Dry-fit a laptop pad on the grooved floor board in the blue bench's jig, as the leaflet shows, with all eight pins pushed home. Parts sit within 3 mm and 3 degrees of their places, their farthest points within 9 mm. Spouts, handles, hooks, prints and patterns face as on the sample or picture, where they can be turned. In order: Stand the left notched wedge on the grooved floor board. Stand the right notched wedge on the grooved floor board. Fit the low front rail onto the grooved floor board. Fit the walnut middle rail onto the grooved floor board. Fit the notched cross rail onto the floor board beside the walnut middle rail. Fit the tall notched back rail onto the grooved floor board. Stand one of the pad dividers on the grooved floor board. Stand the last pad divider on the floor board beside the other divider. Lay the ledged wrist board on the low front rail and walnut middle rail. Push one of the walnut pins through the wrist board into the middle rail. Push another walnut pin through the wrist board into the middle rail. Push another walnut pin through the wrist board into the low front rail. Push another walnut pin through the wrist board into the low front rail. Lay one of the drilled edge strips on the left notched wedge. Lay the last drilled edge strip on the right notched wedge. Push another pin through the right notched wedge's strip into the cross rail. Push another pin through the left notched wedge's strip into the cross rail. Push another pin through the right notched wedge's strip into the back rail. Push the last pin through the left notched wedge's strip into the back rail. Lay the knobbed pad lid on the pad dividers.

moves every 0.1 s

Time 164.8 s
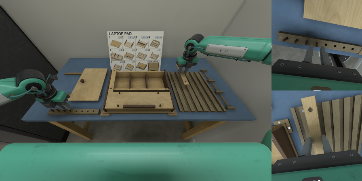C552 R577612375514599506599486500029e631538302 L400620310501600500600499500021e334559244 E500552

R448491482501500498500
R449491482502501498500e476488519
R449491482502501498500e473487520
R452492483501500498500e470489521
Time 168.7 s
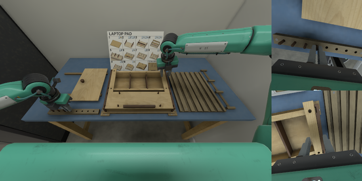C552 R546606364519598509598481499036e615531314 L400625310501600500600499500007e335560245 E500552

hold
hold
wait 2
R508498498499500501540 L500490498
R518496496499500502540e514499489 L502479499
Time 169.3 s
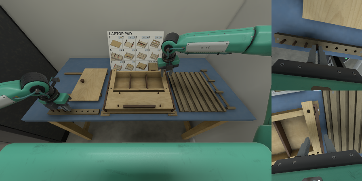C552 R548606363518598508598482499052e616531313 L400622309501600500600499500007e335559244 E500552

R532493493499500503540e526500479 L512467501
R543492490498500504527e534504472 L523462504
R549492490497500505500 L538471508
R551492491497500505500 L550485512500500500500
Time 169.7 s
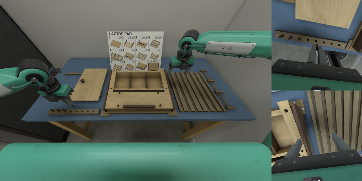C552 R563603361513599506599487499090e630532302 L409610312501600500600499500007e336558255 E500552

R551492491498500505500 L555494513
R550492490498500505500 L556496513e524494567
R549491489498500505500 L556496511
R549491489498500504500 L555495512501500499500
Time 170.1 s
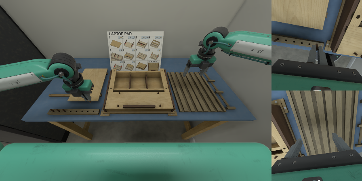C552 R587599356504600502600496500090e644538285 L435608318500600499600500500007e346556283 E500552

R545493490497500504500e517508471 L555495512
R538496492498501504500 L555495512
R524502495 L554495512
R511508497499500500500 L554496512e549494546
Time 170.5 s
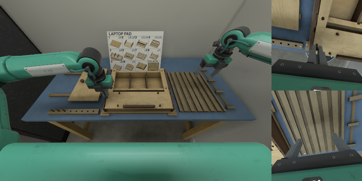C552 R601599354500600500600500499090e650541274 L458606324501600500600499500007e364555307 E500552

R502506499 L554496512
L554495513
L554495512
L554495511
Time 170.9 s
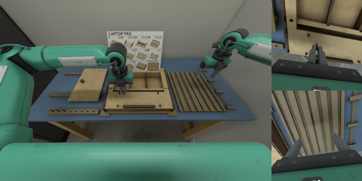C552 R601601353500600499600500499090e650542274 L482605329500600499600500500007e386552323 E500552

L554495511
R499499499 L553495512
L553495512
L553495512
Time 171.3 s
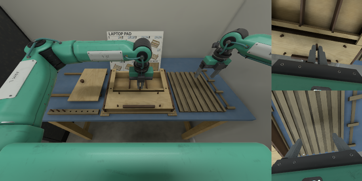C552 R601601353500600499600500499090e650542274 L505603335500600500600500500007e410551332 E500552

L553496512
L554496512
L554495512500500499500
L553495512
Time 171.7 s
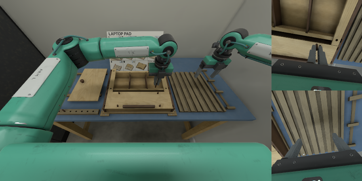C552 R601601353500600499600500499090e649542274 L529601340500600499600500500007e433550335 E500552

L549496512
L542499511
L527504507
L511509503
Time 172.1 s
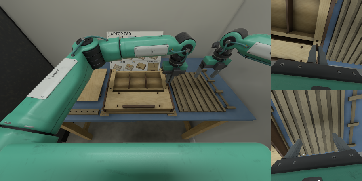C552 R601601353500600499600500499090e649542274 L544602344500600500600500500007e451550333 E500552

L501508501500500500500
L498505500
hold
L499501499
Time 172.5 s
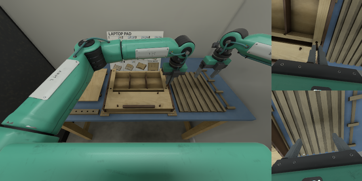C552 R601601353500600499600500499090e649542274 L545605345500600500600500500007e452551333 E500552

hold
hold
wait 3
R498498498 L497499499
R497498498
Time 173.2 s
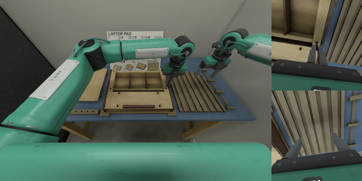C552 R601601353500600499600500499090e649542274 L545605345500600500600500500007e452552333 E500552

hold
hold
hold
L499504498
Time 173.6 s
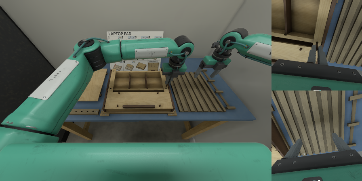C552 R600600353500600499600500499090e649542274 L544605345500600500600500500007e452552333 E500552

L500509498
L500510499
L500507499
L499506499
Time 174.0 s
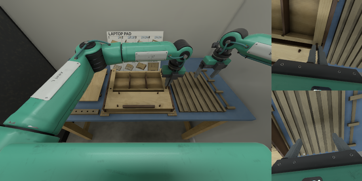C552 R600600353500600499600500499090e649542274 L545609344500600499600500500007e452554333 E500552

L499506499
L499506499
L498507499
L498508499
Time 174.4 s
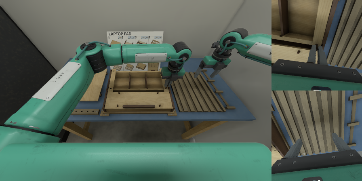C552 R600600353500600499600500499090e649542274 L545611345501600500600499500007e452555334 E500552

R499499500 L498508499
hold
hold
hold
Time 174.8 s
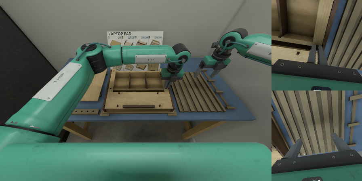C552 R600600353500600499600500499090e649542274 L545613344501600500600499500007e452556334 E500552

L499505499
L499508499
L498510499
L498509499
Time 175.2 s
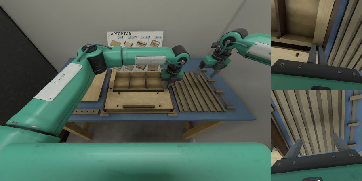C552 R600600353500600499600500499090e649542274 L545615344500600500600500500007e452557334 E500552

L498507499
hold
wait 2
L498502499
L498500499500500501510
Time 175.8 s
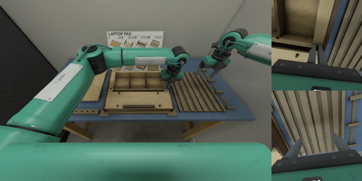C552 R600601353500600499600500499090e649542274 L544615344500600500600500500007e452557334 E500552

L498499499
hold
hold
L499497498
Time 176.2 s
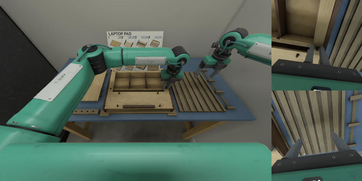C552 R600600353500600499600500499090e649542274 L544615344500600500600500500017e452557334 E500552

L498491498
L493484498500500500504
L476484495
L459490491
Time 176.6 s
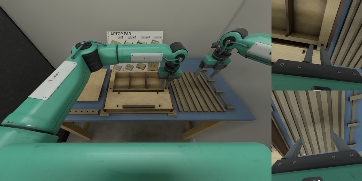C552 R600601353500600499600500499090e649542274 L538610343500600500600500500021e447554334 E500552

L448496488500500499500
L446498487
L446500487
L447500488
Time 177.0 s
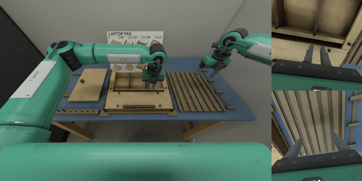C552 R600600353500600499600500499090e649542274 L516610338501600500600499500021e425554335 E500552

L446501488
L446501487
L445501487e448498486
L446500487
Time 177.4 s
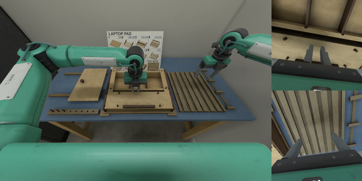C552 R601600353500600499600500499090e650542274 L493610333501600500600499500021e403554331 E500552

L446500487
L446501488
L446501488
L446501488501500500500
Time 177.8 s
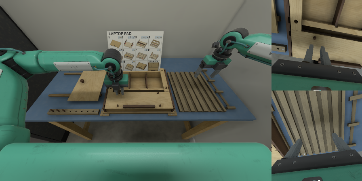C552 R601600353500600499600500499090e650542274 L471610328501600499600499500021e381554320 E500552

L446500487
L446500487500500501500e452499460
L446501487
L446501487
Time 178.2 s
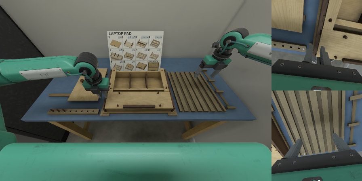C552 R601600353500600499600500499090e650542274 L448611322501600500600499500021e360555303 E500552

L446500487
L447500488
L447501488
L447501487
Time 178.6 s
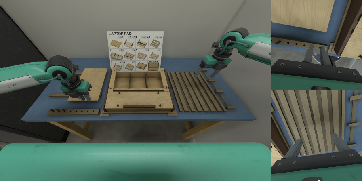C552 R601600354500600499600500499090e650542274 L428611318501600500600499500021e344557279 E500552

L447500487e477501439
L447500487e483499439
L447500487
L449502488
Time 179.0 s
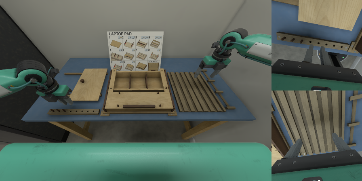C552 R601600354500600499600500499090e650542274 L403612312502600500600498500021e335558251 E500552

L456509490
L466517492499500500500
L481519495
L493515498
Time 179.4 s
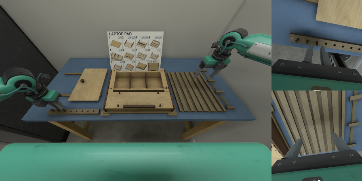C552 R601600354500600499600500499090e650542275 L391618310502600500600498500021e334559236 E500552

L499508499
hold
hold
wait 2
L501499499
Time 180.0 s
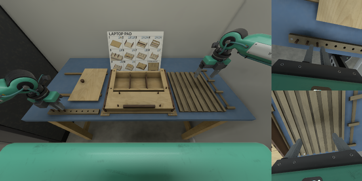C552 R601600354500600499600500499090e650542274 L390620310502600500600498500021e334559236 E500552

L502499499
hold
hold
hold
L501505499
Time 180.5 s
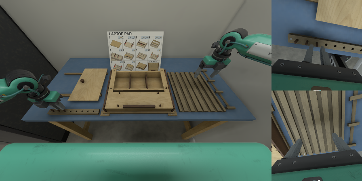C552 R601600354500600499600500499090e650542274 L391620310501600500600499500021e334559236 E500552

L501511499501500500500
L500512499
L500509499
L500505499
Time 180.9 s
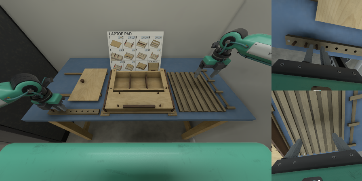C552 R601600354500600499600500499090e650542274 L391624310501600500600499500021e334559236 E500552

hold
hold
L501499499500500500479
hold
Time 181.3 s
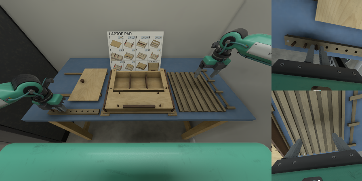C552 R601600354500600499600500499090e650542274 L391625310501600500600499500008e334559237 E500552

hold
hold
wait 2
L500491499
L501481500
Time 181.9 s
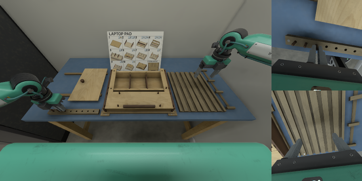C552 R601600354500600499600500499090e650542274 L391624310501600500600499500007e334559237 E500552

L511474505
L524471512
L536477518
L544485522
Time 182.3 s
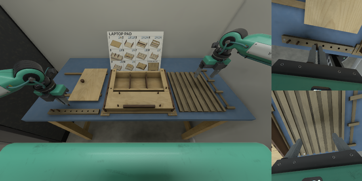C552 R601600354500600499600500499090e650542274 L403613316501600500600499500007e335558248 E500552

Re499500502 L547488524e514494564
L547489524e518491563
L547489523
L547489522
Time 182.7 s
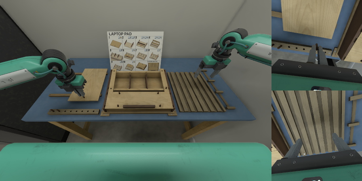C552 R601601354500600499600500499090e650542274 L423608326501600500600499500007e342556275 E500552

L547489523
L547489523
L547489523e535491549
L546489522e537491545
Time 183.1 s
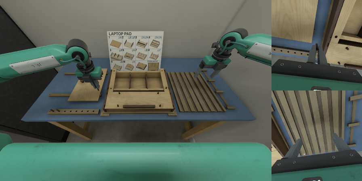C552 R601600353500600499600500499090e650542274 L440604335501600499600499500007e355553297 E500552

L543490521e536491539
L537494518e533495532
L523502511
L510507505
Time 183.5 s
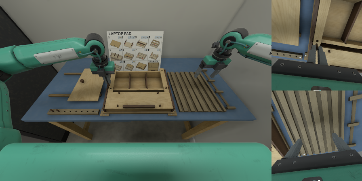C552 R601600353500600499600500499090e649542274 L456603343501600500600499500007e368550311 E500552

L501508500
L499505499
L499502499
hold
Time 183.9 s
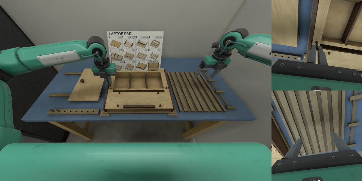C552 R601600353500600499600500499090e650542274 L457605344501600500600499500007e369552311 E500552

L499500499
hold
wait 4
L498499499
hold
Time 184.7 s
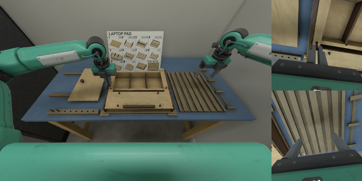C552 R601600353500600499600500499090e650542274 L456605344501600500600499500007e369552311 E500552

hold
hold
L500505499
L500510498
L500510498
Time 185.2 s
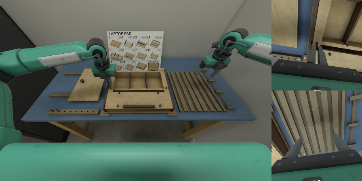C552 R601600353500600499600500499090e650542274 L456607343501600500600499500007e369553311 E500552

L500508499
L499507499
L498506499
L498506499
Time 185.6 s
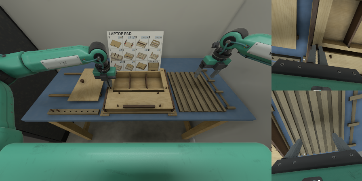C552 R601600353500600499600500499090e650542274 L456611343501600500600499500007e368555311 E500552

L499506499
L499505499
L500504499
L500503499
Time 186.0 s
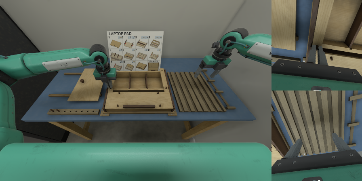C552 R601600353500600499600500499090e650542274 L456613343501600500600499500007e368556311 E500552

hold
hold
L499499499
L499498499
L499494499
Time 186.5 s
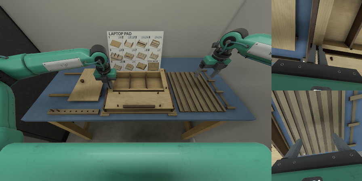C552 R601600353500600499600500499090e650542274 L456613343501600500600499500007e368556311 E500552

L499489499
L500487498
L500490498
L500498499
